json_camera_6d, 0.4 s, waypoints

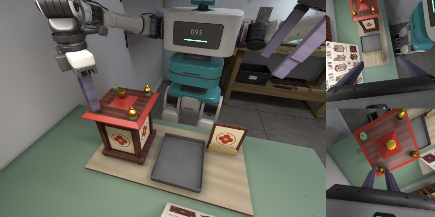R -219 -17 471, -1 78 62, 64 48 -60, 33. L 280 -122 385, -30 69 66, 29 -59 75, 128. Base. Camera 552, 1 -78 -62
{"right": {"position": [-0.219, -0.017, 0.471], "rotation": [0.767, -0.395, 0.506, 0.642, 0.480, -0.598], "gripper": 0.033}, "left": {"position": [0.280, -0.122, 0.385], "rotation": [-0.908, -0.420, 0.018, 0.290, -0.595, 0.750], "gripper": 0.128}, "base": [0.000, 0.000, 0.000]}

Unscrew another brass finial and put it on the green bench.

{"right": {"position": [-0.219, -0.017, 0.471], "rotation": [0.964, 0.172, -0.203, -0.266, 0.600, -0.755], "gripper": 0.033}, "left": {"position": [0.280, -0.122, 0.385], "rotation": [-0.906, -0.423, 0.014, 0.289, -0.596, 0.750], "gripper": 0.128}, "base": [0.000, 0.000, 0.000]}
